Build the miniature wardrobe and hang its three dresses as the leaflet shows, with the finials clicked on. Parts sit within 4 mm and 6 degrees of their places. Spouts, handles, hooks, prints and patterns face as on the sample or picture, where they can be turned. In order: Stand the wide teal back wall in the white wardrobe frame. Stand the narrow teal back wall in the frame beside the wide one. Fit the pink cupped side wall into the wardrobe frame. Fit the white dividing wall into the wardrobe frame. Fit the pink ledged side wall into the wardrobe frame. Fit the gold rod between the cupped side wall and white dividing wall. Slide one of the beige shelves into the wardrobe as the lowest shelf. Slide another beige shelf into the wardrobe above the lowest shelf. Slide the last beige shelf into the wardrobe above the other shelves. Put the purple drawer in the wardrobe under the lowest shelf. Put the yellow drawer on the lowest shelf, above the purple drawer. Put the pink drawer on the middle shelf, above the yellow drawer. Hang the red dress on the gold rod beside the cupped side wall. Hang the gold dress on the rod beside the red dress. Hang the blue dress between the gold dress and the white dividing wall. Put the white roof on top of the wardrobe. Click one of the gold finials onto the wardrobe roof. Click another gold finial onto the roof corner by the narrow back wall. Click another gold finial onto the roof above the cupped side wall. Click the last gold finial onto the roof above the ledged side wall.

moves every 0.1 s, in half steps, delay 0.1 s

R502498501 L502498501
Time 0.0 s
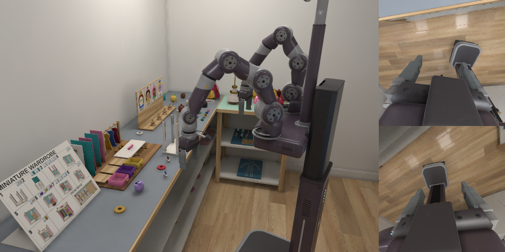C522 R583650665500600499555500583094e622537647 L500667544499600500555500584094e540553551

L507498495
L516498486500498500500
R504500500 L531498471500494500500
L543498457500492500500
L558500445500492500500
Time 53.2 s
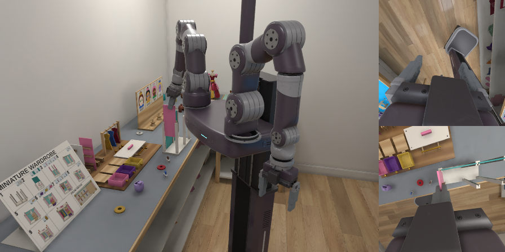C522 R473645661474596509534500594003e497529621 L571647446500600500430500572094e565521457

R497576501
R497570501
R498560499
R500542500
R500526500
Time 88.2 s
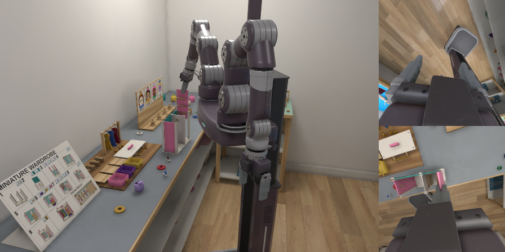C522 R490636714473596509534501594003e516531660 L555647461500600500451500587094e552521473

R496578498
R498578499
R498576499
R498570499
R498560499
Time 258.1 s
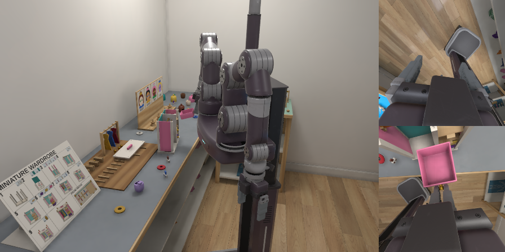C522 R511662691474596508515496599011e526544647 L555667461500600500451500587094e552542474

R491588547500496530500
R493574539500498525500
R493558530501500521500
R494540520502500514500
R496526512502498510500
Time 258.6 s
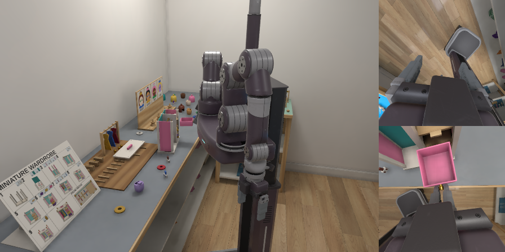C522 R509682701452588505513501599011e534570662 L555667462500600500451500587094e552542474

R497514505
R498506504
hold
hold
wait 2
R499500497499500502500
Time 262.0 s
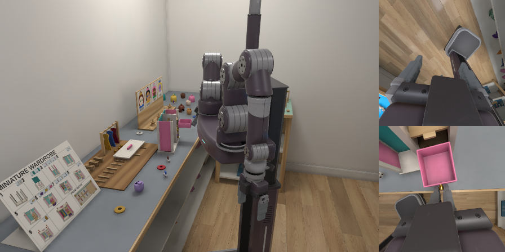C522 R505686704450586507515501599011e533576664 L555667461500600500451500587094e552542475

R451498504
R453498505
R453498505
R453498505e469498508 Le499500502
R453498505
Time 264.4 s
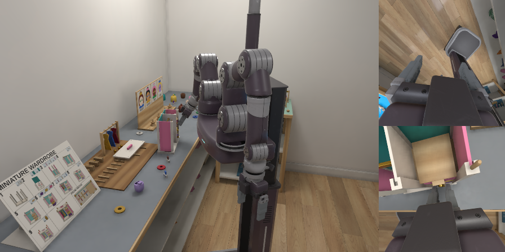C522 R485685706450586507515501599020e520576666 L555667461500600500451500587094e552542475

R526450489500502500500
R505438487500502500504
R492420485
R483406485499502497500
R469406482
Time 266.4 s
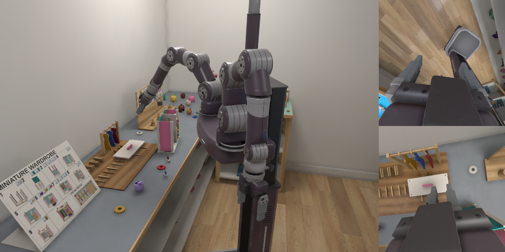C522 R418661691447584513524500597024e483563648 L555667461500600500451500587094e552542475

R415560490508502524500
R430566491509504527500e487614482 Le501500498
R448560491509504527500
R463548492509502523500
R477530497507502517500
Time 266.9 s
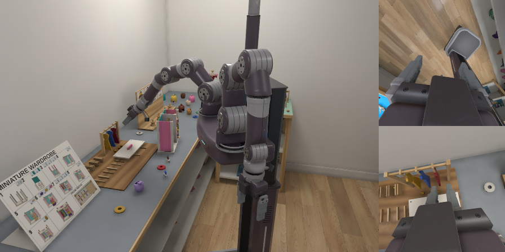C522 R398678688433571519527499596024e477590644 L555667461500600500451500587094e552542475

R486520497503500511500
R493510496503500508500
R496506498
hold
hold
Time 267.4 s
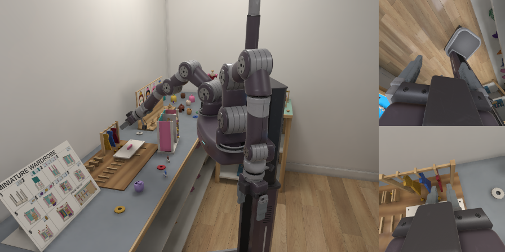C522 R394683687427564522528499596024e478602641 L555667461500600500451500587094e552542475

hold
hold
hold
R503498499
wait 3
R490504497
R477512497497500501500
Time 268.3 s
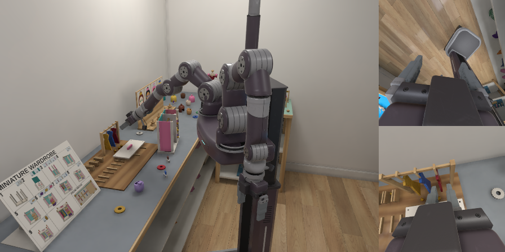C522 R393684687426564522528499596024e478602641 L555667461500600500451500587094e552542475

R470518498
R466520500497500501500
R464518504
R468514506
R475510505500500500500
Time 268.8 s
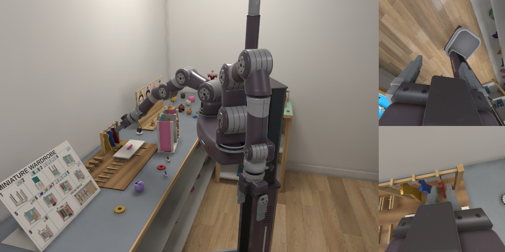C522 R384689688426564521528501596024e472609643 L555667461500600500451500587094e552542475

R482506504
R489502503
R495502502
R497500501
hold
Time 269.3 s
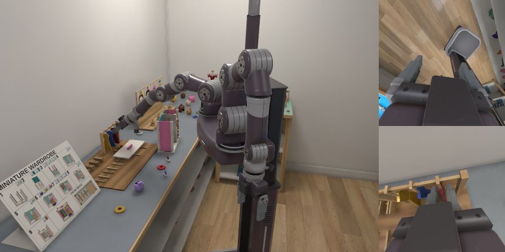C522 R380691689426564520528501596024e469613644 L555667461500600500451500587094e552542475

hold
R503496499500500500497
R503496499500500500496
hold
R501498498500500500497
hold
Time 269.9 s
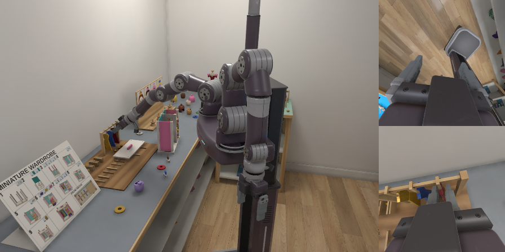C522 R380691689426564520528501596020e468613644 L555667461500600500451500587094e552542475

R501498498500500500497
hold
R502498501500500500497
hold
R501498498500500500497
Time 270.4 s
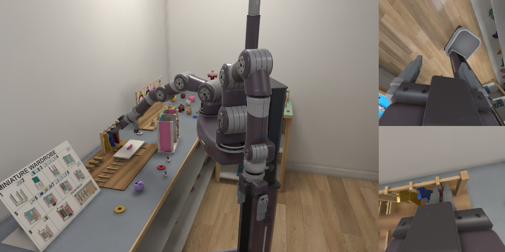C522 R380691689426564520528501596011e468613644 L555667461500600500451500587094e552542475

hold
hold
R503498499500500500497
hold
hold
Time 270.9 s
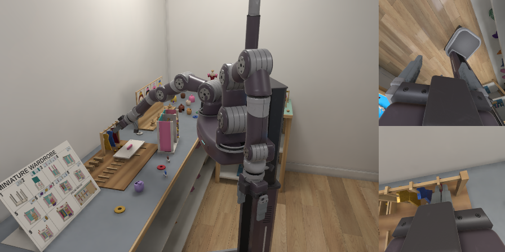C522 R380691689426565520528501596005e468612644 L555667461500600500451500587094e552542475

R503488499
R505480498
R519482494500500500509
R533488488
R545484487
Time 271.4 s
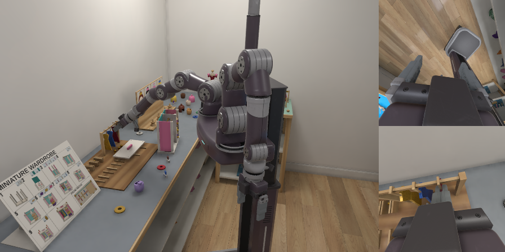C522 R382689688427565520528501596005e470609644 L555667461500600500451500587094e552542475

R550476486
R548462482500500500509
R541446481
R541430478e530422482 Le499500502
R541420474
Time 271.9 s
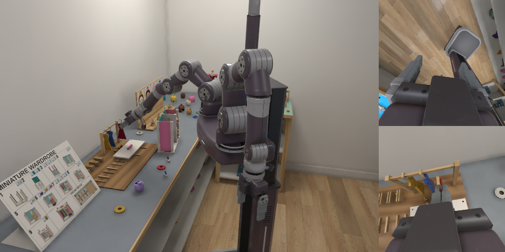C522 R394680684426564521528501596006e479599639 L555667461500600500451500587094e552542475

R535426476
R528442481
R518460487
R511474492
R505484496
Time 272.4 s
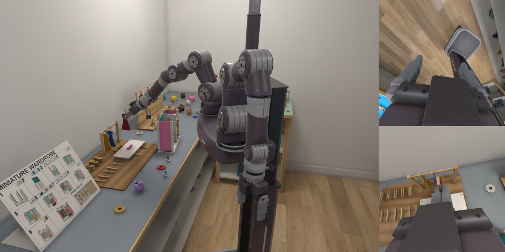C522 R402663679426564521528501596006e487581634 L555668461500600500451500587094e552542475

R503490499
R501494498
hold
hold
hold
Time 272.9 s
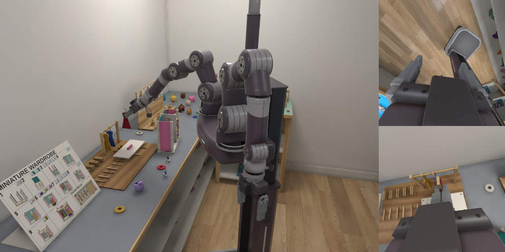C522 R403661678427565520528501596006e488579633 L555667461500600500451500587094e552542475

R500496500 L501498498
R502492501 L501494498
R502490501 L500490500e499494502
Le501494498
hold
R501500498
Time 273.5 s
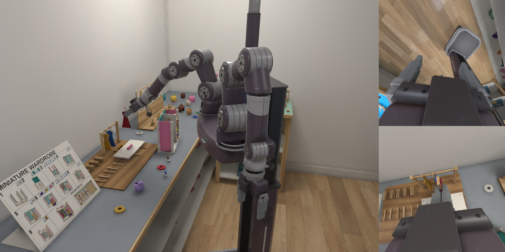C522 R403660679427565520528501596006e488578633 L555666461500600500451500587094e551541475

hold
hold
R513494493497500496500
R526488484495502493500
R546480472491506486500
R563474461488506480500
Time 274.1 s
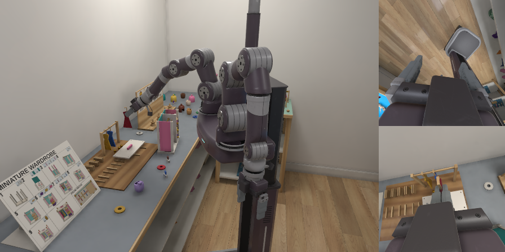C522 R406659677428567520529502596006e489575633 L555666461500600500451500587094e551541475

R580470454483506476500
R593470451480506474500
R601476453480500478500
R604484457482496482500
R607494463484492487500
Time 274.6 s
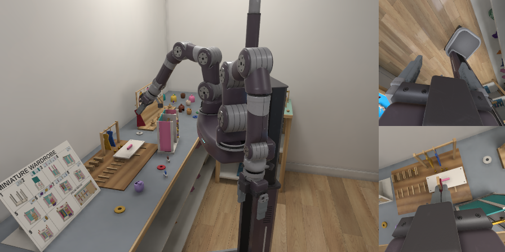C522 R428651666443582512534509594006e496551629 L555666461500600500451500587094e551541475

R610500467486488493500
R608506470487486495500
R608510475488484498500
R609514478488482501500 L500500500
R607518481489480503500
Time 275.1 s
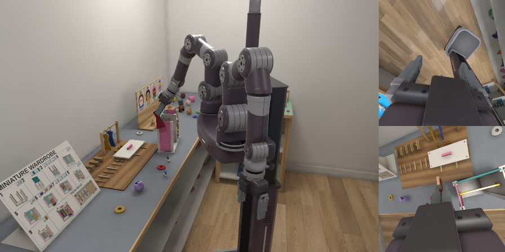C522 R457651658447585496524519595006e510544627 L555666461500600500451500587094e551541475

R605522485493480505500
R602528490494482508500
R594538497499486511500
R581546508505490512500
R552552521512496515500
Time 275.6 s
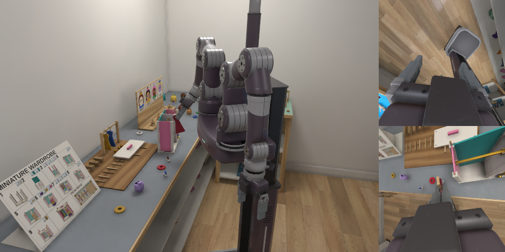C522 R485657655442580483506526596006e523549633 L555666461500600500451500587094e552541475

R523556530519504516500
R499558540523510516500
R484556544525512517500e513556552 Le499500502
R482548538523512516500
R487538534519512512500
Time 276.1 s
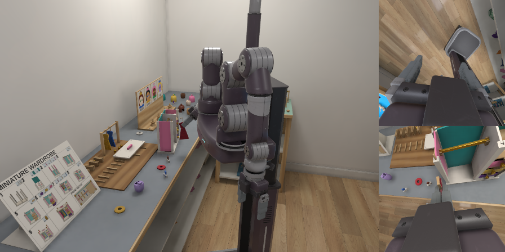C522 R490672663429571497506511599006e531565644 L555666461500600500451500587094e552541475

R491524522513510509500
R493514510510506507500
R495508504
R497504505504502502500
hold
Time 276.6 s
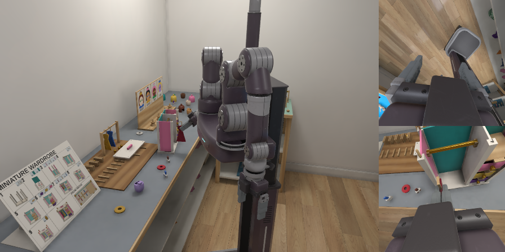C522 R488679669424564509512501599006e531574646 L555666461500600500451500587094e552541475

hold
hold
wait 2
R498500499
R496500500
hold
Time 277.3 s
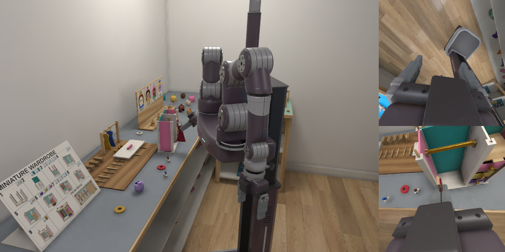C522 R488679669424564510513500599006e531575646 L555666461500600500451500587094e552541475

R498500499
hold
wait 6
R487500500
R473502500
R461502502
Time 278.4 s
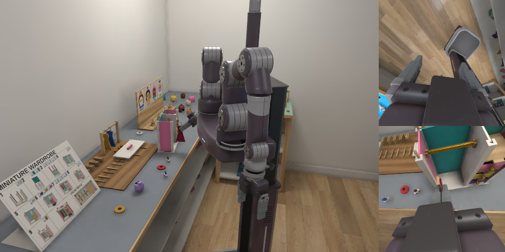C522 R486679669424564510513500599006e530575646 L555666461500600500451500587094e552541475

R453500505
R451498504
R453498505
R453498505
R453498505
